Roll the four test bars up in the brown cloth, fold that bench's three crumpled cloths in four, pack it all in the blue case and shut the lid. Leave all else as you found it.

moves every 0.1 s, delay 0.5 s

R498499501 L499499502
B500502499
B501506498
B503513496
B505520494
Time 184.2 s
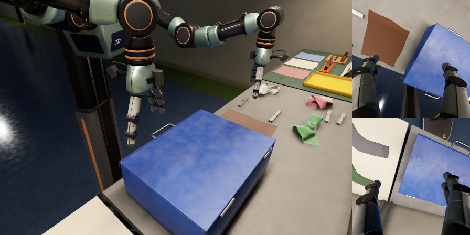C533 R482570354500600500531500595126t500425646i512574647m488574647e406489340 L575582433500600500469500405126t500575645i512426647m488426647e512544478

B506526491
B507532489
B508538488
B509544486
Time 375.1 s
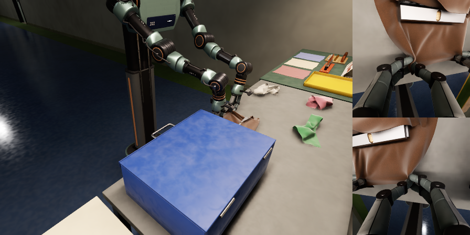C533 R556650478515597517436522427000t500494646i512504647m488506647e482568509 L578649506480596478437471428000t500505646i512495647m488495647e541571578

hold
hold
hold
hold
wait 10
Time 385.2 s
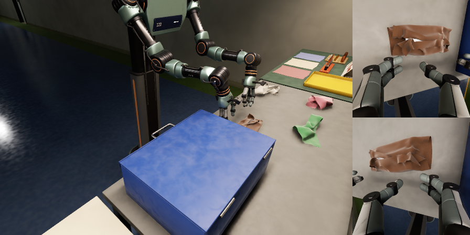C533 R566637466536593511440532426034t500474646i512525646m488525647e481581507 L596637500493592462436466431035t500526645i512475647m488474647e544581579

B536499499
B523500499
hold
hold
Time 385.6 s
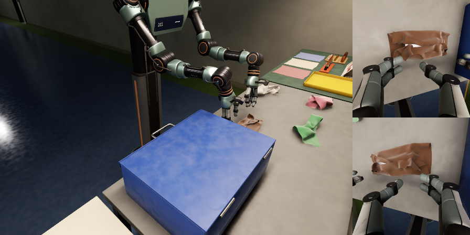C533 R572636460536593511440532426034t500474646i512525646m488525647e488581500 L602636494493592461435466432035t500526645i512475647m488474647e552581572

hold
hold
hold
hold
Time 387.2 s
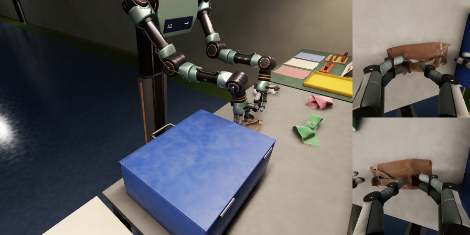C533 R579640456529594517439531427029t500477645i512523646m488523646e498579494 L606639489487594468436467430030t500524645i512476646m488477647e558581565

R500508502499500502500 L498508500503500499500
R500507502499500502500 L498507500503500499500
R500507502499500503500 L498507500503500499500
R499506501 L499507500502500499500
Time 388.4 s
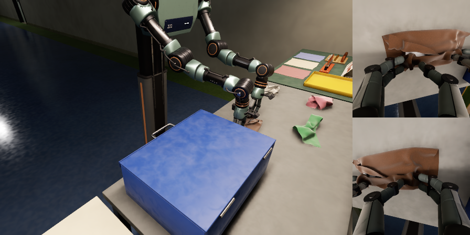C533 R579649461516597518436524427029t500476645i512523646m488523646e504574492 L601647490483597480437474427029t500524646i512478646m488477646e558578561

Rt500505500i500496500m500495500 L499499501t500495500i500505500m500505500
Rt500505500i500496500m500495500 Lt500495500i500505500m500505500
Rt500505500i500496500m500495500 Lt500495500i500505500m500505500
Rt500505500i500496500m500495500 Lt500495500i500505500m500505500
Rt500505500i500496500m500495500 Lt500495500i500505500m500505500
Rt500505500i500496500m500495500 Lt500495500i500505500m500505500
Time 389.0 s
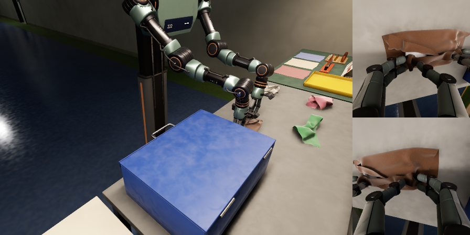C533 R579649461516597518436524427021t500480645i512519646m488518646e504574492 L601647490483597480437474427020t500519646i512482646m488481646e558578561

Rt500505500i500496500m500495500 Lt500495500i500505500m500505500
Rt500505500i500496500m500495500 Lt500495500i500505500m500505500
Rt500505500i500496500m500495500 Lt500494500i500505500m500506500
Rt500505500i500496500m500495500 Lt500494499i500505500m500507499
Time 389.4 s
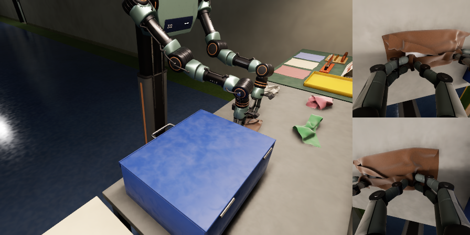C533 R579649461516597518436524427011t500486645i512515646m488513647e504574492 L601647490483597480437474427009t500513646i512487647m488487647e558578561

Rt500505500i500496500m500495500 Lt500494499i500505500m500508499
Rt500505499i500495500m500494499 Lt500495499i500506499m500507499
Rt500505499i500495500m500494499 Lt500490495i500507496m500508496
Rt500502499i500494500 Lt500480490i500514493m500516492
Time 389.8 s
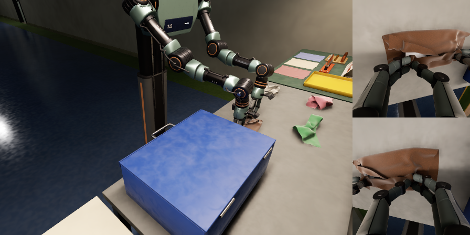C533 R579649461516597518436524427000t500492645i512511646m488507647e504574492 L601647490483597480437474427000t500509646i512493647m488490648e558578561

Ri500493499m500497498 Lt500473484i500520489m500521488
Rt500507497i500495498m500493497 Li500519490
Rt500517492i500489494m500487494
Rt500524486i500483490m500481490
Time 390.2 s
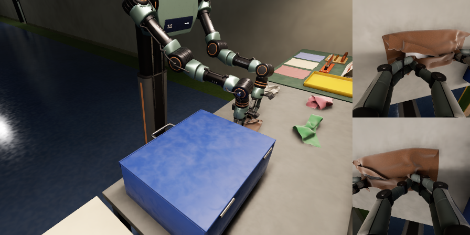C533 R579649461516597518436524427000t500494647i512507647m488506648e504574492 L601647490483597480437474427000t500507647i512496647m488494648e558578561

Rt500527484i500481489m500478488
Rm500479489
hold
hold
hold
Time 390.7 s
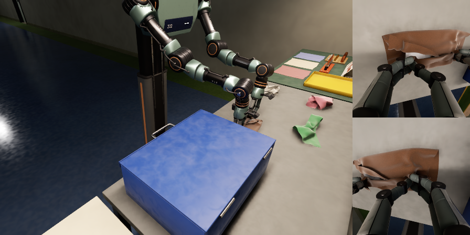C533 R579649461516597518436524427000t500495646i512505647m488504647e504574492 L601647490483597480437474427000t500505646i512497646m488494647e558578561

Rt500524485
hold
hold
hold
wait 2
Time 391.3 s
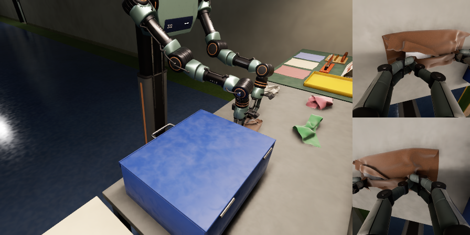C533 R579649461516597518436524427000t500496646i512505647m488504648e504574492 L601647490483597480437474427000t500505646i512497646m488494647e558578561

R501498499499500500500 L501499498501500500500
R503497498498500500500 L503498496501500499500
R505496497497500500500 L505498494501500498500
R505497497 L504499495
R504497498498500500500 L504498495501500499500
R503498498497500500500 L504499496502500498500
R503499498497501499500 L503500496
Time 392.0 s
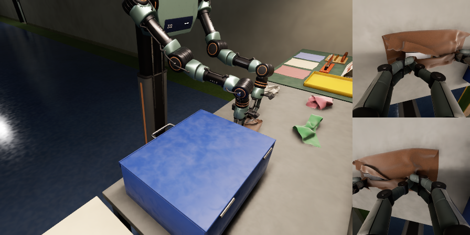C533 R580648460516597517436524427000t500496646i512505647m488504648e504573492 L601647490483597481437475427000t500505646i512497646m488494647e560577560

R503500498497501499500 L502502498501500498500
R503501498497500499500 L502502498500500497500
R503501498497500499500 L502502498500500497500
R502501498497500499500 L502502498500500497500
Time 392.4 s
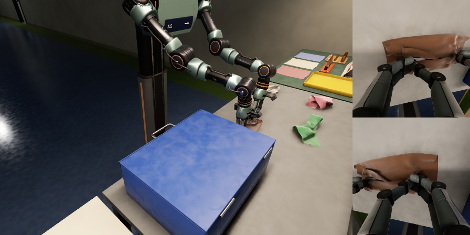C533 R582648459516598514436521426000t500496646i512505647m488503648e506571491 L604647487485597483436477427000t500505646i512497646m488494647e562573557

R502501499 L502501497501500497500
R501500500499500499500 L501501499
R500499500
L499499501
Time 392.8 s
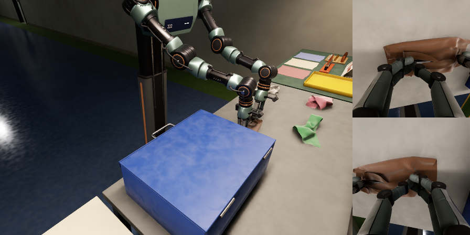C533 R584649458517598510436519426000t500496646i512505646m488503648e507570491 L605648486488598484435480426000t500505646i512497646m488494647e563571555

hold
hold
hold
R499499501i500482491 L499499501
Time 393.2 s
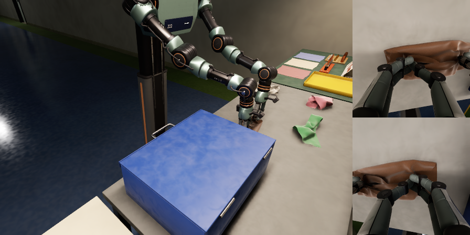C533 R585649457518598508436518425000t500496646i512505646m488503648e508569491 L606649485491598485435483426000t500505646i512497646m488494647e564569554

R499500501t500517489i500487493m500485491 Lt500481489i500513493m500516492
R500500500499500500500t500504496i500497497m500497496 L500500500t500495495i500502497m500505496
Rt500494500i500504500m500506499 L501500500499500499500t500505499i500494500m500496499
R501499499498500499500t500492501i500506501m500508500 L502500499498499498500t500507499i500493500m500495499
R502500498497500498500t500492501i500505501m500508500 L502501499498499497500t500507501m500495500
R503500498497501497500m500505500 L503500498498500497500i500496501
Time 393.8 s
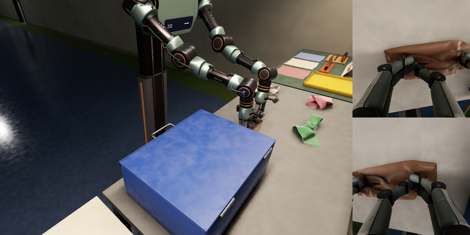C533 R585650457518598508436518425000t500496646i512505646m488503647e508569491 L606649484491598485435483426000t500505646i512497646m488494647e564569554

R503500497497501496500t500499500i500501500m500501500 L503500497497500496500t500501500m500499500
R503500497497500496500 L503499497497500496500
R503500497496500497500 L502500497497500496500
R503500497496501497500 L503500497497499496500
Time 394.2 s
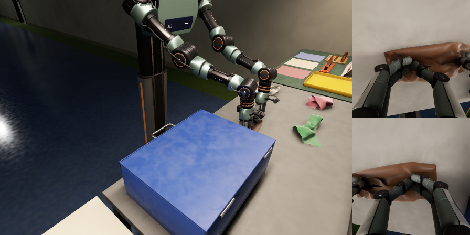C533 R586650456519598505436517425003t500489646i512510647m488510646e508569491 L608650483494598483435483426003t500511645i512491646m488491646e564569554

R503500497497501497500 L504500497497499496500
R503500497497500497500 L504500497497500496500
R503499496497500497500 L503500497497500497500
R503498497497500497500 L503498498498500497500
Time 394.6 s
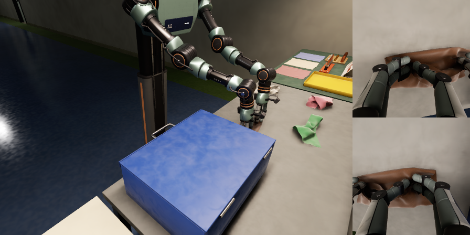C533 R588651454524597500436516424006t500488646i512511647m488511646e508570492 L609650482499598479434484427005t500512645i512490647m488489646e563570555

R501496496498500497500 L505496499498500498500
R500492496500500498500 L505492500497500499500
R499488494501500498500 L506489501496500501500
R499486494502500498500 L506487501496500502500
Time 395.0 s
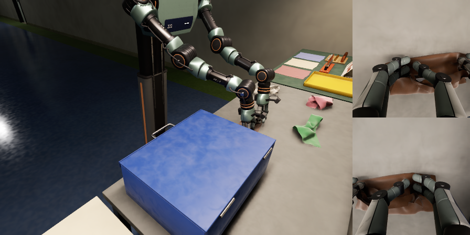C533 R590651452528596496437516424006t500488646i512511647m488511646e507570492 L611651480504597475434484427005t500512645i512490647m488489646e562571555

R499487495503500499500 L507487502497500502500
R499487495503499499500 L506487501497500501500
R498487495503499499500 L506487501497500501500
R498491497 L503492501
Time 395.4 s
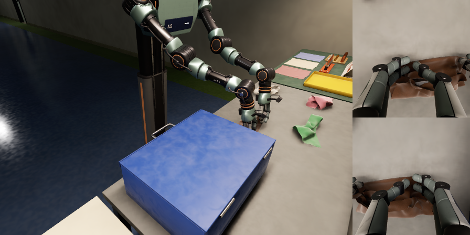C533 R591649450531595495437517424006t500488646i512511647m488511646e506571492 L614649479505596471434482427005t500512645i512490647m488489646e562572556

hold
hold
hold
hold
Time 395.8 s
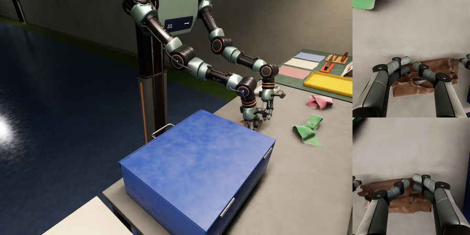C533 R591644447533594500438521424006t500488646i512511647m488511646e506571489 L617644479503594467434477428005t500512645i512490647m488489646e564573558

R498499501
hold
B502500500
B510500500
B522500501
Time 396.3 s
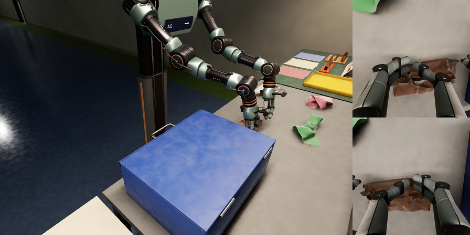C533 R591643447533594500438522425006t500488646i512511647m488511646e506571489 L617643479503594467434477428005t500512645i512490647m488489646e564573558

B533500501
R503502498500500500500 B537500501
B531500501
L499498502 B519500500
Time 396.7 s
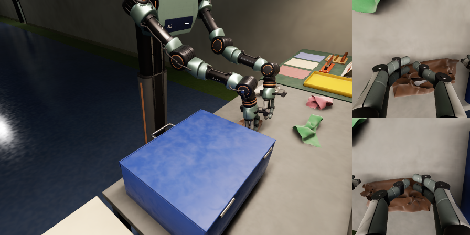C533 R591643447533594500438522424006t500488646i512511647m488511646e507571488 L618643479503594467434477428005t500512645i512490647m488489646e565573557

hold
hold
R494494505
hold
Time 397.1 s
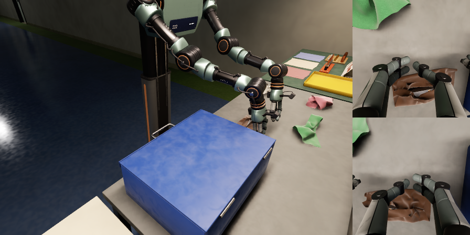C533 R602644438533594500438522424006t500488646i512511647m488511646e518570479 L628644470503594467434477428005t500512645i512490647m488489646e576572548

hold
hold
hold
hold
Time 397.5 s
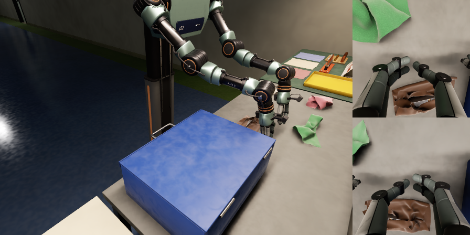C533 R603643437534594500438522424006t500488646i512511647m488511646e518572479 L630643469503594467434477428005t500512645i512490647m488489646e576573548

hold
hold
R499499501500499500500t500499500i500501500 L499499501500501500500t500501500i500498500m500499500
R497499501499494500500t500491500i500509500m500509500 L499499503500506499500t500510500i500490500m500490500
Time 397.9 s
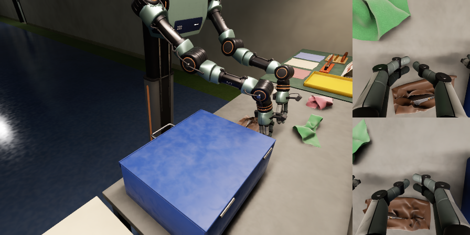C533 R604644436533594500438522424006t500488646i512511647m488511646e518571478 L631644468503594467434477428005t500512645i512490647m488489646e577572547

R493499502497488500500t500483500i500517500m500517500 L498499506500512497500t500518500i500482500m500482500
R490498505497485500500t500480500i500521500m500521500 L496498507500515496500t500518500i500482500m500482500
R490497506497484499500 L495497507500516496500i500487500m500487500
R490497505497485499500 L495498508501515496500
